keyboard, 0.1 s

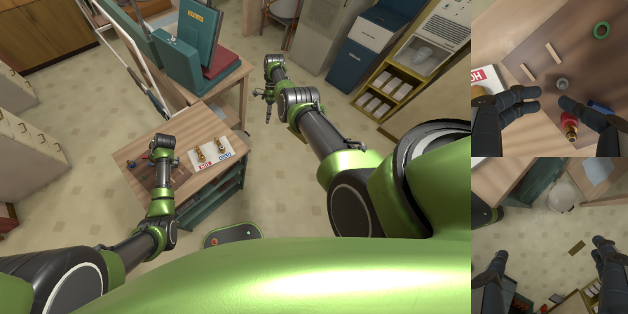R 164 753 650, -1 100 10, -3 -10 99, 126, tips 0 -75 146, 12 74 147, -12 74 147. L -338 861 364, 8 100 1, -99 8 -12, 22, tips 0 20 129, 12 -19 130, -12 -19 130. Base. Camera 919, 0 90 44, 100 0 0

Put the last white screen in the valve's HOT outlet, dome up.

L> a2 f4
